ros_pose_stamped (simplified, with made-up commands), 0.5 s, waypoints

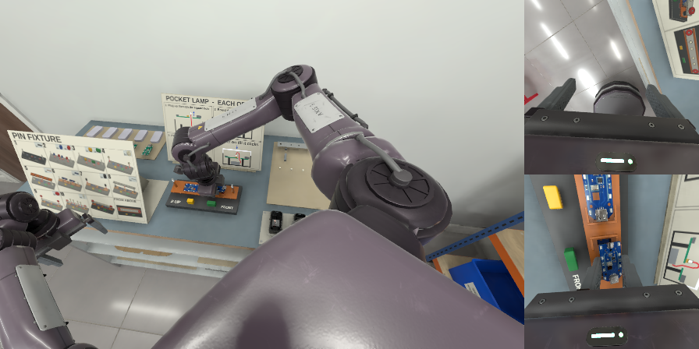R 508 -271 60, 17 -26 -95, 54 -78 31, 29. L 621 129 107, 0 0 -100, 0 -100 0, 110. Base. Head -49 52. Camera 105 -58 681, 40 -47 -79, -76 -65 0
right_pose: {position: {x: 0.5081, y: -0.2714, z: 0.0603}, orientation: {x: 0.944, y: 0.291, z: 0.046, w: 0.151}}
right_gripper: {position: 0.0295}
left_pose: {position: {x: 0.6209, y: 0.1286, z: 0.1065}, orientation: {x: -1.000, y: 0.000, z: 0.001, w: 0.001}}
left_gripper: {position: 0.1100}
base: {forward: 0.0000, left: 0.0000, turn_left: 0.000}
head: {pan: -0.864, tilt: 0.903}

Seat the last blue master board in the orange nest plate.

right_pose: {position: {x: 0.5091, y: -0.2719, z: 0.0583}, orientation: {x: 0.945, y: 0.285, z: 0.051, w: 0.153}}
right_gripper: {position: 0.0000}
left_pose: {position: {x: 0.6213, y: 0.1281, z: 0.1066}, orientation: {x: -1.000, y: 0.000, z: 0.000, w: 0.001}}
base: {forward: 0.0000, left: -0.0001, turn_left: 0.000}
head: {pan: -0.856, tilt: 0.902}
